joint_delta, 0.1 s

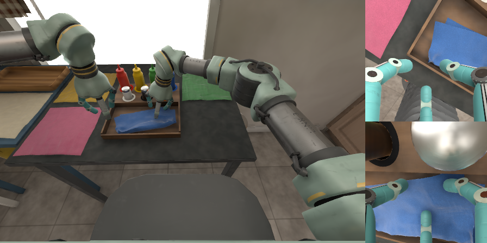R joints 87 -2 -94 59 -108 85 -23, 573 112 31, 1 26 -97, -53 -82 -23, 59, tips 0 -38 147, 32 18 146, -33 19 147. L joints 110 49 -105 110 -116 108 -1, 467 272 135, 2 9 -100, 90 -43 -2, 46, tips 0 31 147, 27 -16 147, -27 -16 147. Torso joints 281. Base. Head 0 50. Camera 103 2 511, 64 0 -77, 0 -100 0

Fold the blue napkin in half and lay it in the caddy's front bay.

R497505500507500498502501t500500500i501503501m500500500 L500500500500500500500499t500500500i500500500m500500500 B500500500
